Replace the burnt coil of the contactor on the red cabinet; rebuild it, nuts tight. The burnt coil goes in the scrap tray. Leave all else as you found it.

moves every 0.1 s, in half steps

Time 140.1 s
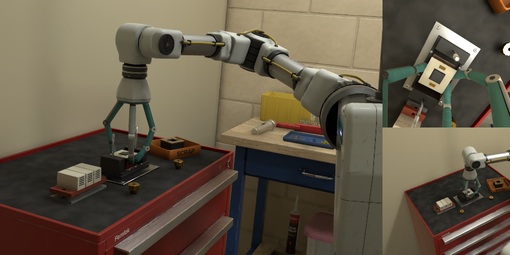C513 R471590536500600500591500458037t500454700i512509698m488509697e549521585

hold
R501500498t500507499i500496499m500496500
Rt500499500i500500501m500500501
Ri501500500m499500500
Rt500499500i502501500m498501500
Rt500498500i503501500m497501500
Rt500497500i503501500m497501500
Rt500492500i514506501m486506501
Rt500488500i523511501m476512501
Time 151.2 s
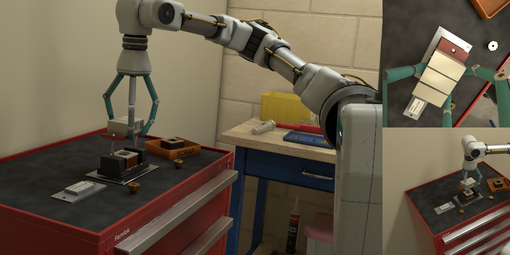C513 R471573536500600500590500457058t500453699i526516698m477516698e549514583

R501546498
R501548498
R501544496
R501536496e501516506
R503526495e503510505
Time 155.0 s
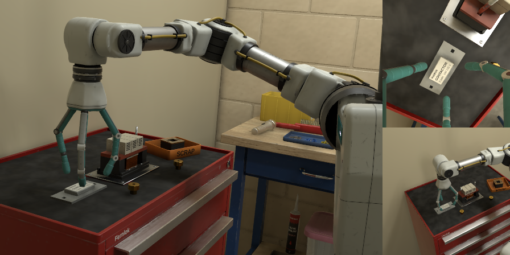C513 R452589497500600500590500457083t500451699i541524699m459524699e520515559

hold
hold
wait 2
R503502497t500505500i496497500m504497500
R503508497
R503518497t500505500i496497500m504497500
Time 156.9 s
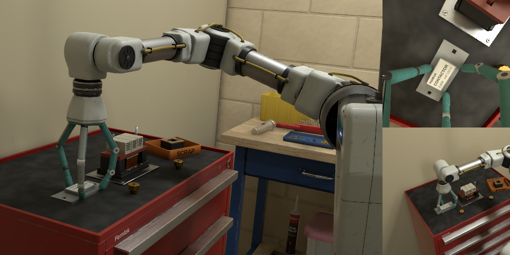C513 R452595497500600500590500457066t500460700i534520700m466520700e519518559

Rt500512500i489494500m511494500
Rt500502499i499498499m501498499
Rt500507498i496494498m504494498
Rt500512496i491490496m509490496
Rt500515496i488488496m512488496
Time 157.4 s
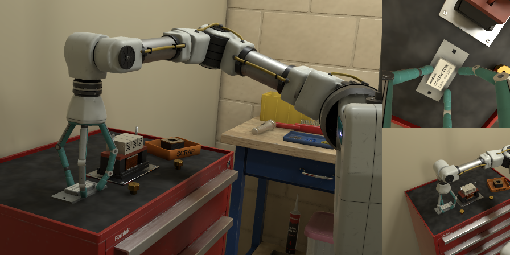C513 R452595497500600500590500457049t500467699i525517699m475516699e519518559

Rt500513497i487490496m512492496
R501492498t500513498i489492497m512492497
R501486498t500514498m508493498
R501476498i495491498m505491498
R501470498t500513497
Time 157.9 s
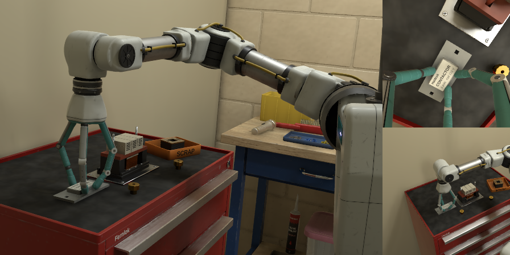C513 R452595497500600500590500457037t500470699i517514697m483514697e519518559

R501466498i496490498m503490498e503484497
R501466498e505480497
Ri497489498m503489498e503484497
hold
R501492498
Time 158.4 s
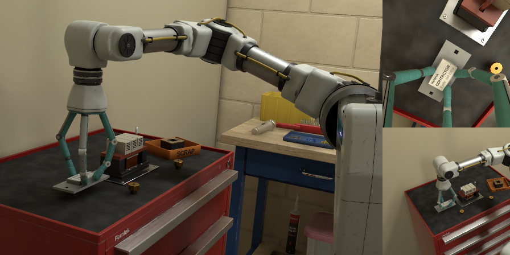C513 R452589497500600500590500457037t500469699i518513697m482513697e520515559

Ri498489499m502490499
hold
Rt500513497i492493497m507493497
R501494498
R501476498
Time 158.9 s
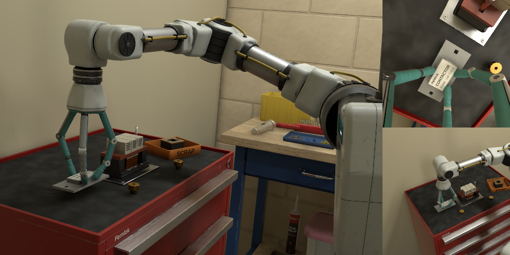C513 R452589497500600500590500457036t500469699i517513697m483513697e520515559

R504452501
R509416512
R515392527
R524380550e540454521
R534384570t500513497i495492498m505492498
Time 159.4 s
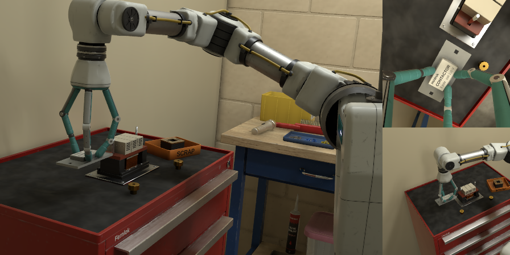C513 R453577499500600500590500457035t500469699i516513697m484513697e523509560

R545400592
R551420607
R556444620e579498571
R557468626e582512575
R556496622e584522574
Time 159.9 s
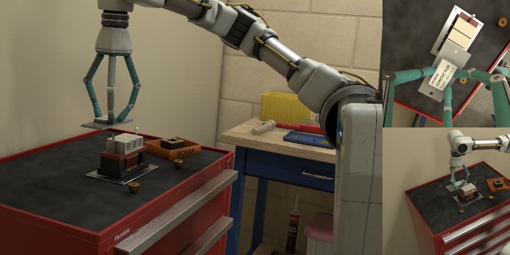C513 R462560521499600500590500457035t500469699i516513697m484513697e537506572

R554520610
R538536581
R524542548
R512532518i496491498m505491498
R505516503
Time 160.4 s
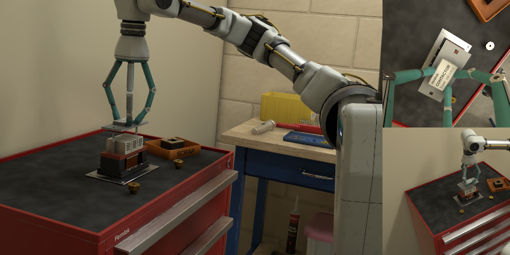C513 R469566536500600500590500457035t500469699i516513697m484513697e548511581

hold
hold
hold
R501500498
R500502498
R500504498
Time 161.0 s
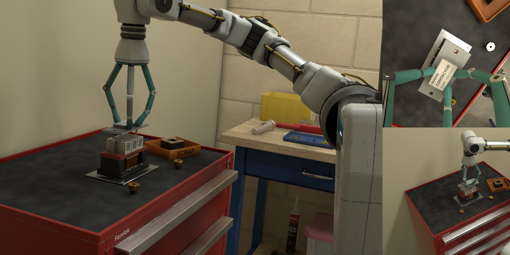C513 R469567537500600500590500457035t500469699i516513697m484513697e548512581

R500506498
R501508498
R503510497
Ri496491498m504490498
hold
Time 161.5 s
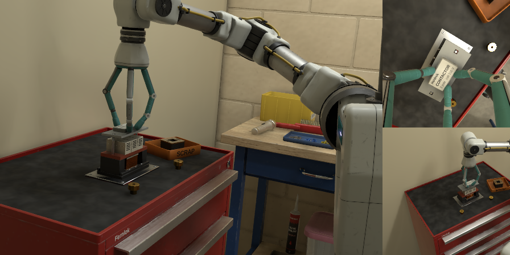C513 R469569537500600500590500457035t500469699i516513697m484513697e548513582

hold
hold
R501506496i494493498m506493498
R501514496
R501520498
R501518498
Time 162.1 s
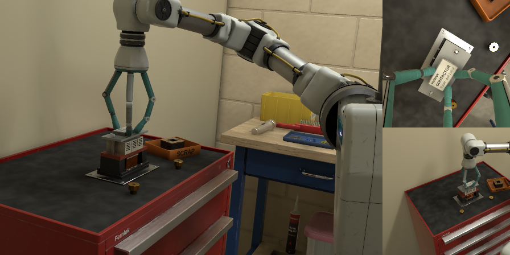C513 R469572537500600500590500457035t500469699i516514697m484514697e548514582

R501512498
hold
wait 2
R501496498t500506499i497496499m503496499
R501494498t500499500i500500501m500500501
Ri501500500m499500500
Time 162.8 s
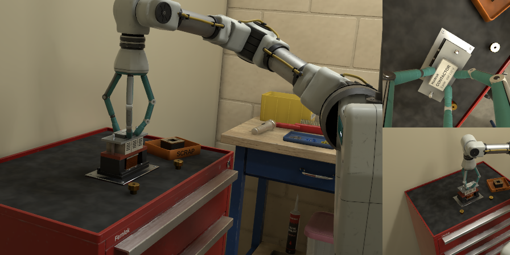C513 R469573537500600500590500457037t500469699i516514698m484514698e548515583

R501492498t500498500i502500500m498500500
R501486498t500498500i502501499m498501499e504492499
R503474495t500498500i503501500m497501500
R503458489500496500500t500495500i509504501m491503501
R507446478500492500500t500497500i510503501m490503501
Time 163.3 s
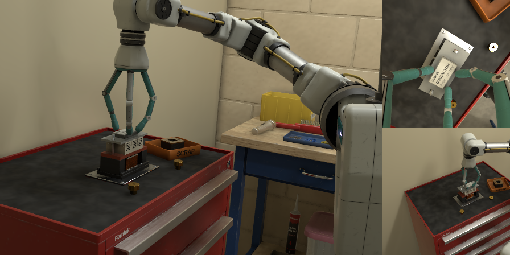C513 R469570537500600500591500458045t500465699i520516698m479516698e548513582

R513452452500488500500i509502501m491502501
R519470425500484500500t500502501i505500501
R525502401500480500500i503500501m497500501e477488481
R528530386500476500500e470494478
R529556384500474500500e466504479
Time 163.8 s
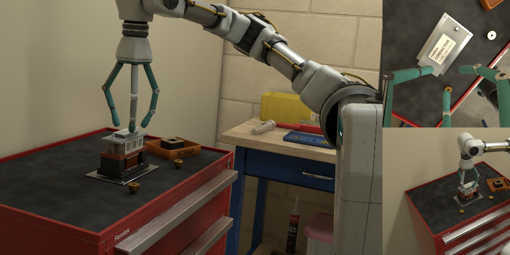C513 R472566524500600500595500468057t500465700i530518699m470518699e544509578

R528572388500474500500e462514480
R525586399500474500500e461524483
R522590412500476500500
R519584434498480500500
R512568456498484500500
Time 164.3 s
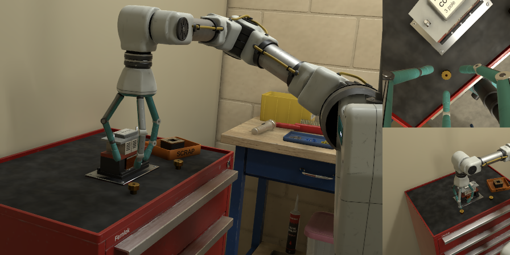C513 R476580506500600501598500482058t500465700i530518699m469518699e536513574

R509544477
hold
R503508495500498500500
hold
hold
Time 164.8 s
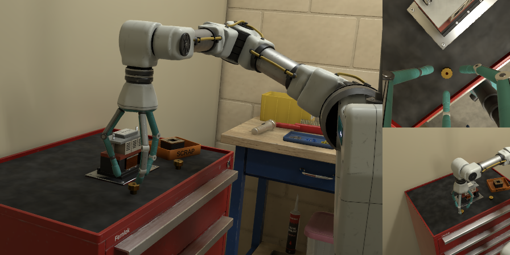C513 R478588502500600500599500488058t500465700i530518699m469518699e535516574

hold
R502502500t500503500i498498500m502498500
R502508500t500509500i493495500m507496500
R504518499t500502500i499499500m501499500
R504526499t500506499i493496499m507496499
R503528497t500503500i498499500m502499500
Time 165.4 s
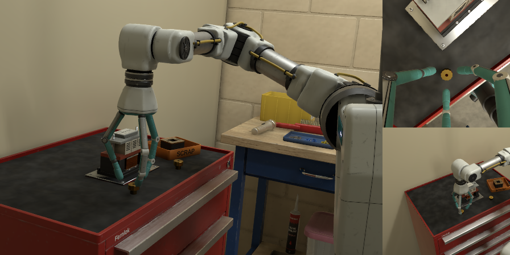C513 R478590503500600500599500488048t500470700i526515699m473515699e534517574

R501526498t500505500i496498500m504498500
R501518498t500504500i497498500m503498500
Ri497498499
Rt500507498i491495498m509495498
Rt500501500i499500500m501500500
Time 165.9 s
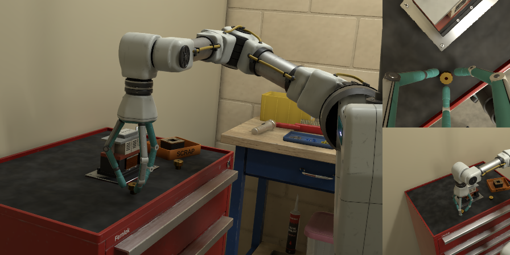C513 R478594503500600500599500488032t500478699i520511698m480512699e534519575

Rt500505499i495497499m505497499
Rt500497501i503502501m497502501
Rt500501501i500500501m500500501
Rt500502501i499499501m502499501
hold
Rt500505500i496498500m504498500
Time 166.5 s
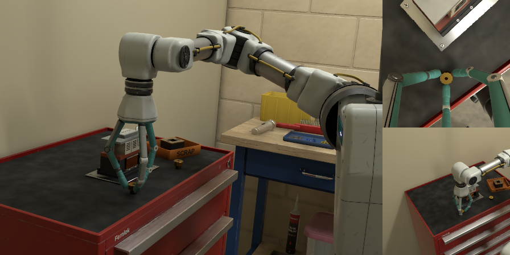C513 R478594503500600500599500488025t500482700i517509699m484510699e534519575

Rt500505500i497498500m504498500
R501498498t500501500i497498500m504497500
Rt500503499i497498499m503498499
Rt500508497i490494496m509494496
Rt500514495i484492494m515491494
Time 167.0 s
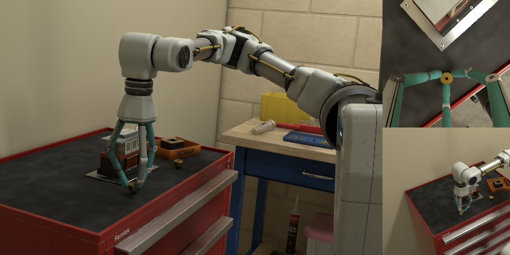C513 R478594503500600500599500488019t500485699i515508699m486508699e534519575

Rt500514495i483491493m517490493
Ri483490493
R501492498
R501486498
R501476498e506488501
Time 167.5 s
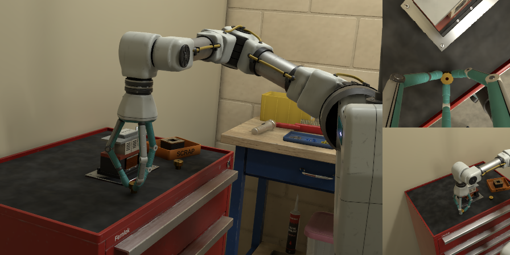C513 R478593503500600500599500488018t500486699i514509699m486508699e534519575

R501470498e506484499
R501468498e506484499
R501468498e506484499
Re504490499
Rt500512496i483489493m517492493
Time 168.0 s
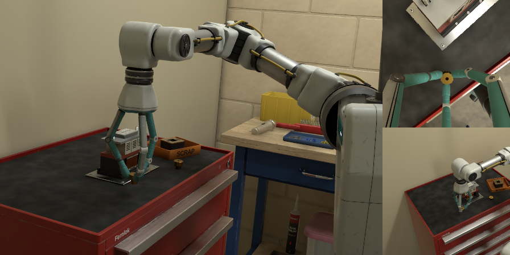C513 R478588503500600500599500488018t500486699i514509699m486508699e535515574

hold
R501496498
hold
hold
R499476502500490500500
R493452512500476500500
